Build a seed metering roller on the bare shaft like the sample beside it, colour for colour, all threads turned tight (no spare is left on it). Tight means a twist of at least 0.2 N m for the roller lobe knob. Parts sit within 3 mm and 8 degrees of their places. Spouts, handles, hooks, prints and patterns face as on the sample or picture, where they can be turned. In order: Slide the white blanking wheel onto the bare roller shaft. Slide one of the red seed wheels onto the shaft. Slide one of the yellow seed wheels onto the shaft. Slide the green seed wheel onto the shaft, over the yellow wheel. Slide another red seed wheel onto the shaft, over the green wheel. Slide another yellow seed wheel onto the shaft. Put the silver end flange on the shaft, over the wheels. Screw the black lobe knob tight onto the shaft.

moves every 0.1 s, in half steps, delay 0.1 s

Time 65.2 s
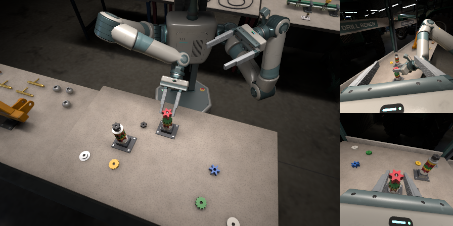C556 R497681364475556421405500530050e438604424 L545615392410526464463499593128e625679407

R500546502
R500534502
R500520500
R500508500500500500521
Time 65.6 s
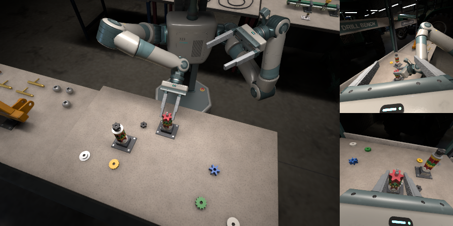C556 R497687364475556421405500530051e439608421 L545615392410526464463499593128e625679407

hold
R498500502
hold
hold
R500498502
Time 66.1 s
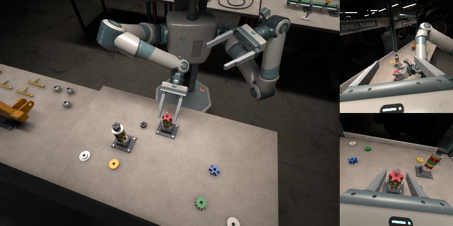C556 R497687364475556421405500530071e439609420 L545615392410526464463499593128e625679407

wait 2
R501476506
R503450512e497470521
R505412521e493446541
R501392522500502500500e491438549
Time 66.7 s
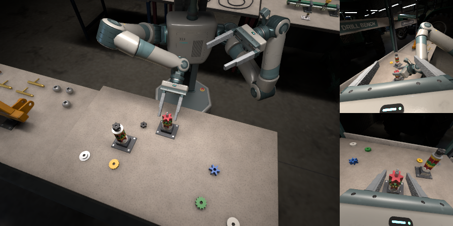C556 R497683364475556421405500530071e439604423 L545615392410526464463499593128e625679407

R481396504500510500500e484450545
R454420478500520500500e480472531
R424456446500530500500e482498510
R409486425498536500500e488518492
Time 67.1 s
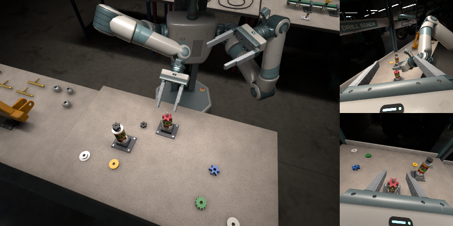C556 R493667364470556423407500536071e435598430 L545615393410526464463499593128e625679407

R405508409498540500500e502532475
R413524405498542502500
R422536401498542502500
R425542398497540503500
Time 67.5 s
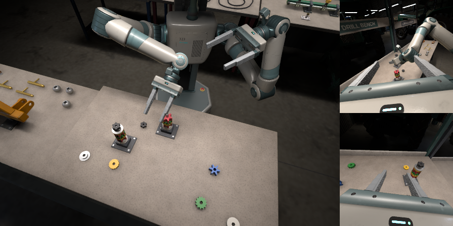C556 R478669349453556432418500557071e437603425 L545615392410526464463499593128e625679407

R426550400496538501500
R422554403496538501500e541564445
R418558410498540500500
R415560417498544502500
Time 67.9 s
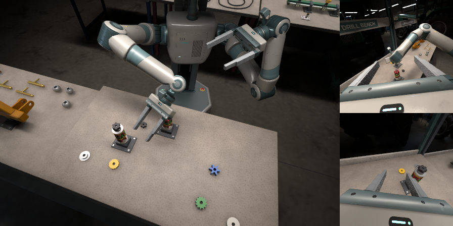C556 R465677332438556445433500575071e443613416 L545615392410526464463499593128e625678407

R412564430498546502500
R413568442497546503500
R412570459497546503500
R414570473497546503500
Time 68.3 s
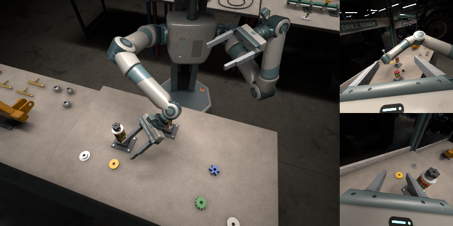C556 R448690319423555466459499591071e451628407 L545615392410526464463499593128e625678407

R421564487498542502500
R432558497498536500500
R448544504498528500500
R465530508498518500500
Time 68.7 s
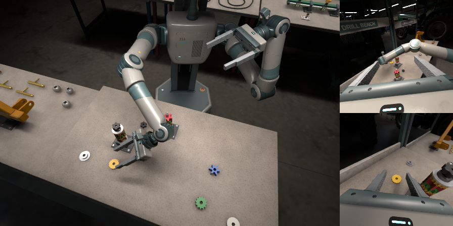C556 R436700317418554484481499598071e456641403 L545615392410526464463499593128e625678407

R481514506498510502500
hold
hold
hold
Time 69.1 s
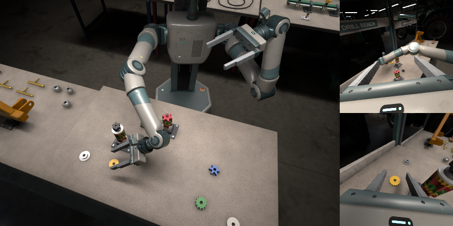C556 R434702318416554488486500599071e457644402 L545615392410526464463499593128e625678407

R492514500
R484530500
R477544499e489544498
R477548499e489546498
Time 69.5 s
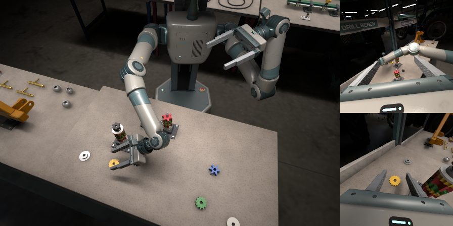C556 R432705317416553488485500599071e457647402 L545615392410526464463499593128e625678407

R484546502e497546495
R492542502
R498534502
R500526502
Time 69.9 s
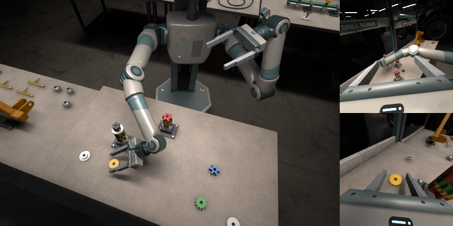C556 R430713317416553488486500599071e455653401 L545615392410526464463499593128e625678407

R500514502
hold
hold
R500498502500500498474
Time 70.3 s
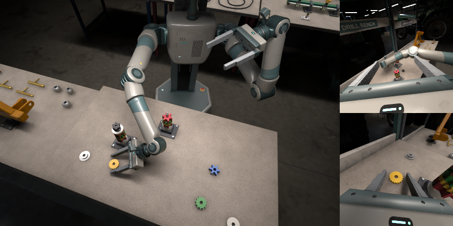C556 R430716317416553488485500599071e456654401 L545615392410526464463499593128e625678407

hold
R498498502
hold
hold
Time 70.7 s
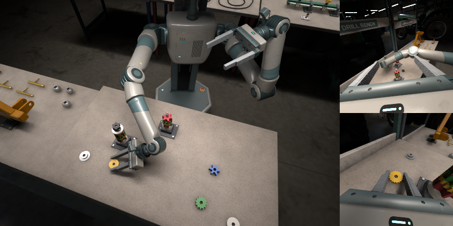C556 R430716317417554488485500599050e455654401 L545615392410526464463499593128e625678407

R501498504500500500495
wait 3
R498474502500498500500
R502448502500496500500
R518414496500488500500
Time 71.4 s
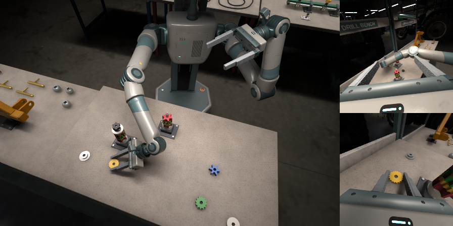C556 R430715317417554487485500599050e454651401 L545615392410526464463499593128e625678407

R539396493500480500500
R567394495500470500500
R589402502500466500500
R601410520500464500500
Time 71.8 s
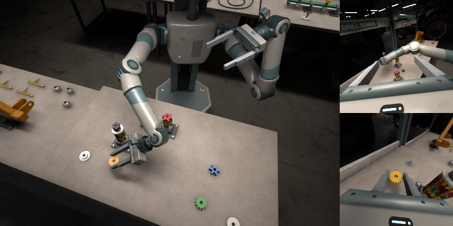C556 R437698316419554477472500596050e451638404 L545615392410526465463499593128e625678407

R605416537500466500500
R601422555500468500500
R596428568500468500500e483424533
R591432582500470500500
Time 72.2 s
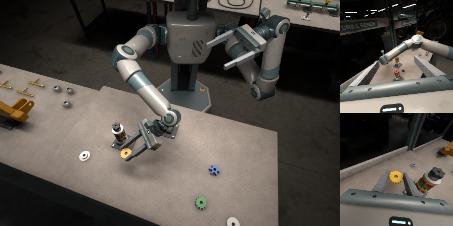C556 R457683323426554459451500587050e448624410 L545615392410526465463499593128e625678407

R585436591502472500500
R580442599502476500500
R577446603502478500500
R578454605502476500500
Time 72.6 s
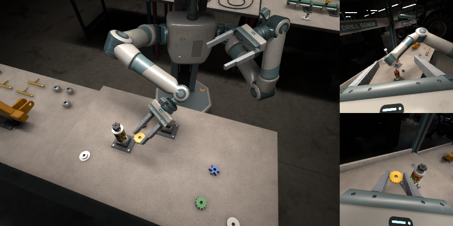C556 R469674336433554448439500579050e445613416 L545615392410526465463499593128e625678407

R580460607502474500500e500450529
R585476602502474500500e521442530
R587490593500476500500e541440527
R582502580502480500500e547456518
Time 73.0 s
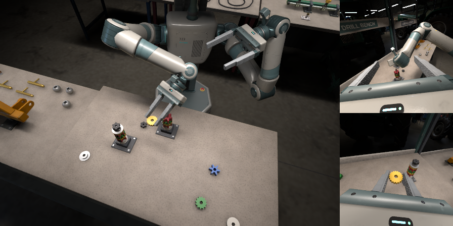C556 R485668355443553437426500567050e447603421 L545615392410526465463499593128e625679407

R572508563502484500500e543474507
R553508545502488500500
R536506531500492500500
R521502518
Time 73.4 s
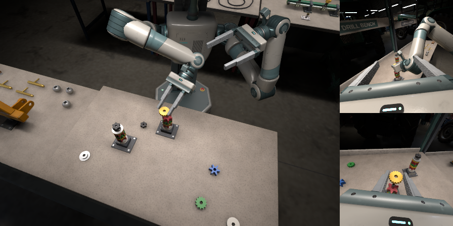C556 R495669364448554434421500561050e453599422 L545615392410526464463499593128e625678407

hold
hold
hold
hold
hold
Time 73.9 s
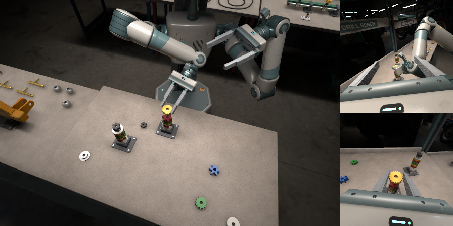C556 R497670365449554433420500560050e454599422 L545615392410526464463499593128e625679407

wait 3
R496508501500500498500
R496520499
R496528499
R498528498
R498528500
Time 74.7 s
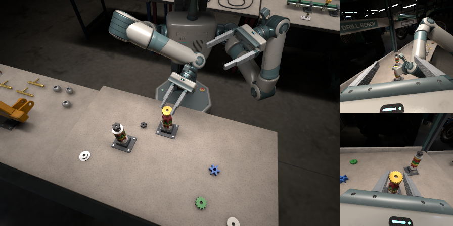C556 R496673365449554433420500560050e454601421 L545615392410526464463499593128e625679407

R498526502
R498526502
R500526502
R498526502502500500500
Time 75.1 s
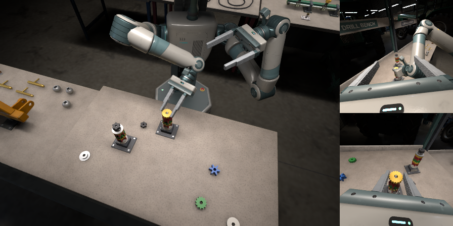C556 R496677364449554433420501560050e454604419 L545615392410526464463499593128e625678407

R498524502
R498514502
R498508502500500500521
hold
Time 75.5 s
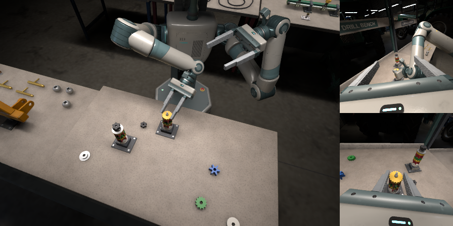C556 R496682364450555433420500560058e455606417 L545615392410526464463499593128e625678407

R498502502
hold
hold
hold
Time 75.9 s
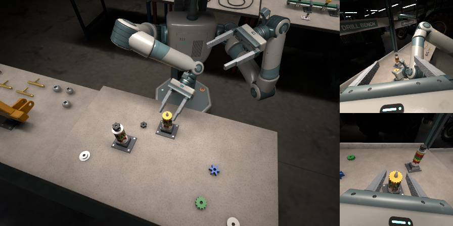C556 R496682365449555433420500560071e455606417 L545615392410526464463499593128e625678407

R513488520e515488505
R523474538e527472512
R527456564e537438535
R513444575500498500500e519428549
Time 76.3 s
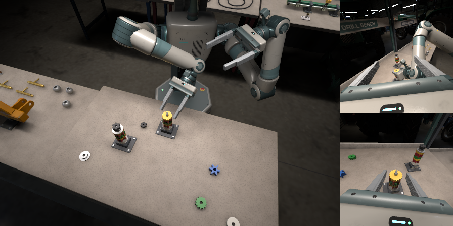C556 R499679369450554433420500560071e458602419 L545615392410526465463499593128e625678407

R464450559500496500500e463442552
R413460534502492500482e401468551
R376472512502492500500e356492552
R361476503502492500500e339506560
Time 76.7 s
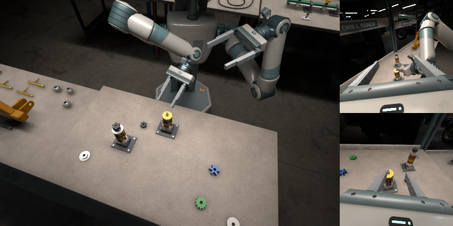C556 R489671377452555431418500557053e447593429 L546615392410526465463499593128e625679407

R363476503502492500500e337516568
R365474502500492500500e337524578
R365474502500492500500e339534586
R363476501500492500500e343548596
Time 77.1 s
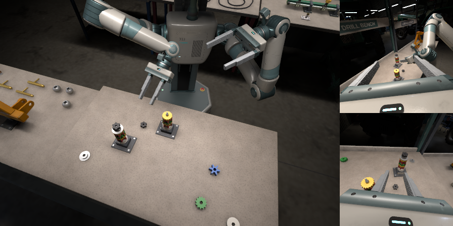C556 R466668377456555429415500553053e419597442 L545615392410526465463499593128e625679407

R363480494502490500500
R364488490502490500500e349598592
R366498480500490500500e362618585
R368506471500490500500e378634575
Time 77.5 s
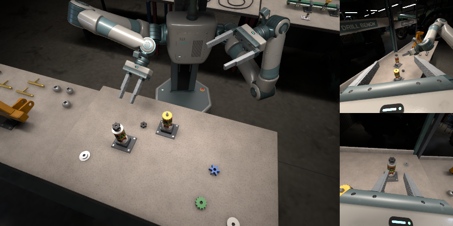C556 R443665375461557427412500547053e393611458 L545615392410526464463499593128e625679407

R372518460500490500500
R378528450500490500500
R388540440500490500500
R398550431500490500500e460590532
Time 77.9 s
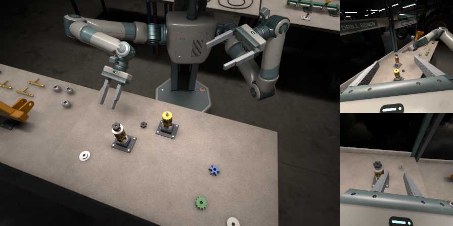C556 R419671365466558425409500541053e378631470 L545615392410526464463499593128e625679407

R410562422500490502500e476572512
R419570416498490500500e489550498
R430574411498490500500e499530486
R440576409498490500500e505528470
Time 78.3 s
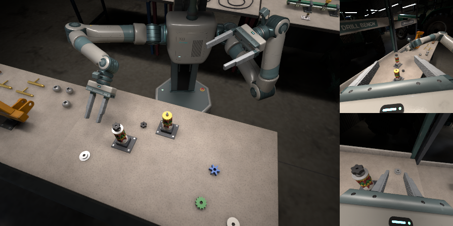C556 R405683351471558424407500536053e375641472 L545615392410526464463499593128e625679407

R446578408500490500500e509532459
R451578411500490500500e512532454
R459570421500492500500
R466556434498494500500
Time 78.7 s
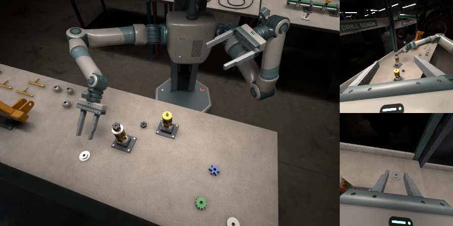C556 R396695338474558423405500532053e376646465 L545615392410526464463499593128e625679407

R478540450498494500500
R488526464
R496514481
R500504492
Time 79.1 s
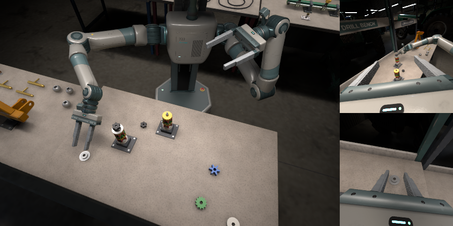C556 R393701330476558422404500529053e378648461 L545615392410526464463499593128e625679407

hold
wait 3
R504496501
R506496501
hold
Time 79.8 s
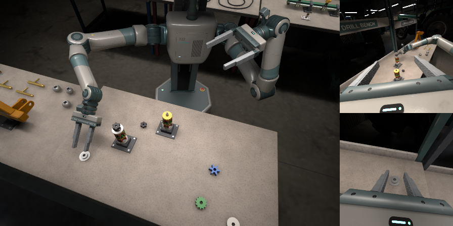C556 R393702330476558422404500529053e378648461 L545615392410526464463499593128e625679407

hold
hold
R499510494
R497526486502500500500
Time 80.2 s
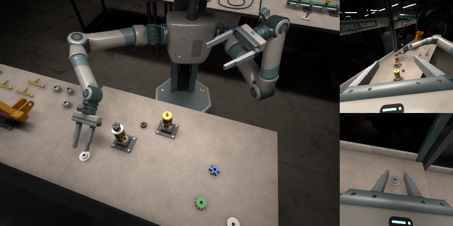C556 R393703329476558422404500529053e378648460 L545615392410526464463499593128e625679407

R496540482
R498546482e513506475
R499544488
R501540494
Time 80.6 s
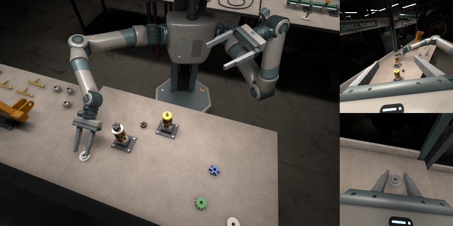C556 R393710326476559423404500529053e380649456 L545615392410526464463499593128e625679407

R500532500
R500526502
hold
hold
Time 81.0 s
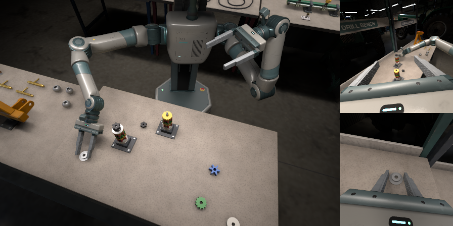C556 R392715326476559423404500529053e380651455 L545615392410526464463499593128e625679407

R502498502
R502496502500500500474
hold
hold
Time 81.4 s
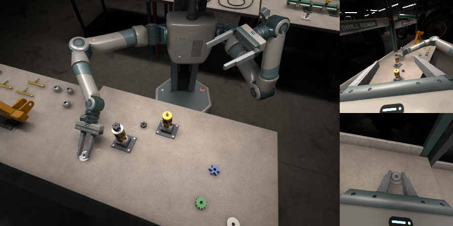C556 R392715326476559423404500529032e380651455 L545615392410526464463499593128e625679407

hold
hold
R500498502500500500494
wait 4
R501498504
hold
hold
R500498502500500500500
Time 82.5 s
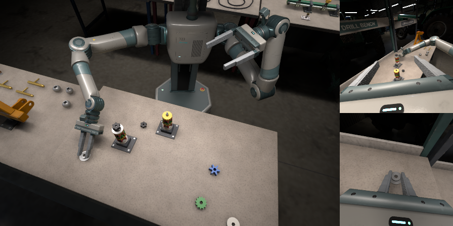C556 R392715326476559423404500529032e380652456 L545615392410526464463499593128e625679407

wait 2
R500474502
R503446503
R509404512500498500500e496466517
R516380527500496500500e491458531
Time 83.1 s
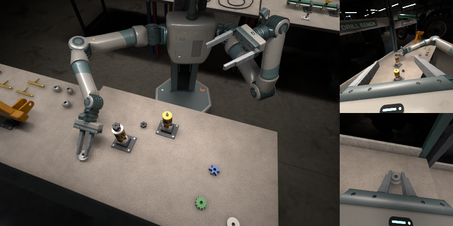C556 R392709327477559423404500529032e379649457 L545615392410526465463499593128e625679407

R524368544e487462540
R533370556500496500500e484466547
R540374565500496500500e485468549
R546378567500494500500
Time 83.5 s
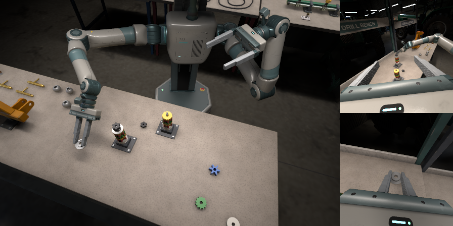C556 R398684336479559422404500527032e377643465 L545615392410526465463499593128e625679407

R556384567500494500500
R571390566500494500500
R586400562500494500500
R602412559500494500500e513456495
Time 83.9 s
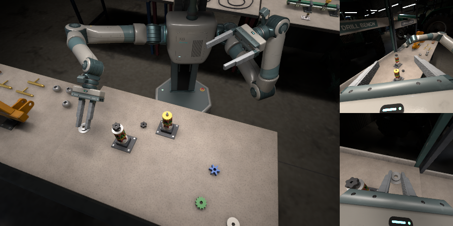C556 R408668346481558421403501524032e375639471 L545615392410526465463499593128e625679407

R618432551e522448479
R631450544500494502500e531444464
R639472534e540442450
R642488527500494500500e548444440
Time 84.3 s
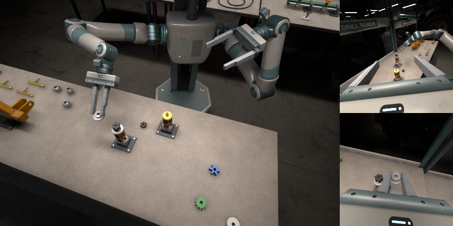C556 R428659353483558421402500521032e380630466 L545615392410526464463499593128e625679407

R644504520500494500500e556446430
R645514516e564448422
R644520512500494500500e573452416
R644522512e581452414
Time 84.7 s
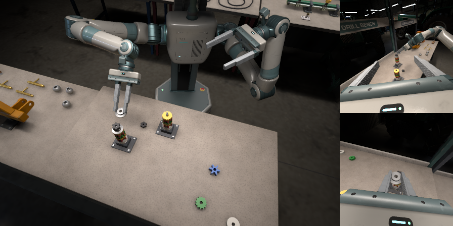C556 R455661356486558420402500518032e390621454 L545615392410526464463499593128e625679407

R645524514500494500500e589454414
R644524518e593456415
R641522523500494500500e599462420
R632520529e599468424
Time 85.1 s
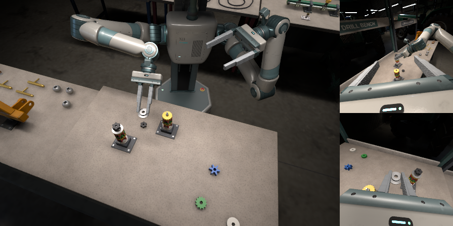C556 R476665358487558420401500515032e406613440 L545615392410526464463499593128e625679407

R616518533500496500500e590474436
R595512531500496498500e579478451
R569508525
R547506518
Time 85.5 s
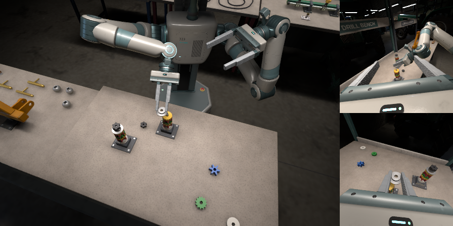C556 R494668363489558419401500513032e420608431 L545615392410526464463499593128e625678407

R525504513
hold
R503498503
hold
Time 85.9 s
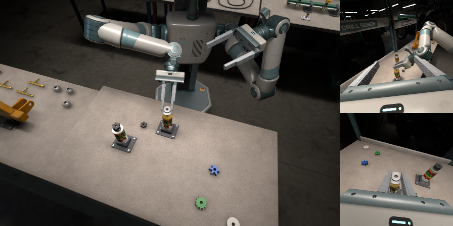C556 R497669365490558419401500513032e423608429 L545615392410526464463499593128e625679407

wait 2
R500508502
R500518502500500502500
R500526502
R500526500
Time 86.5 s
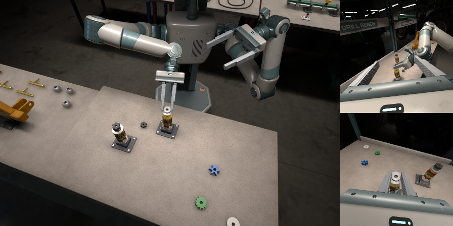C556 R497671365490558420401500513032e423609428 L545615392410526464463499593128e625679407

R500526502
R500526502
R500524502e504512491
R500522502e502510491
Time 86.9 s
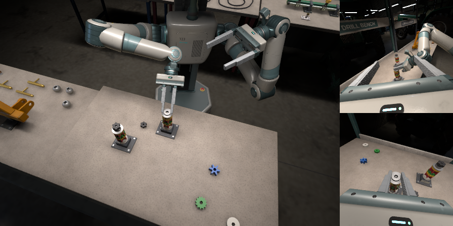C556 R497675364489558420401500513032e424612426 L545615392410526464463499593128e625679407

R500514502
R500508502500500500521
hold
hold
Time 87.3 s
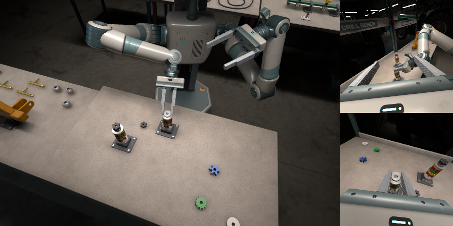C556 R497678364489558420401500513053e424613426 L545615392410526464463499593128e625678407

hold
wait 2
R503488524
R504476546500498500500
R505468558501488506500
